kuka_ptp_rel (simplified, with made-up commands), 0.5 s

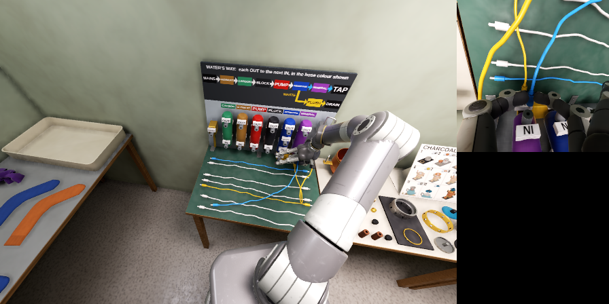R joints 52 57 23 85 -20 42 -121, 618 -339 879, 21 13 -97, 20 96 18, 6, tips 0 -19 158, 30 126 156, 0 10 161, -30 124 157. Torso joints 844. Base. Head -8 48. Camera 18 145 1712, 66 -9 -74, -14 -99 0

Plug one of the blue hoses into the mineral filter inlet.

PTP_REL {A1 -0.94, A2 1.23, A3 -0.07, A4 -3.13, A5 -0.16, A6 1.39, A7 0.10}
GRIP(0.0)
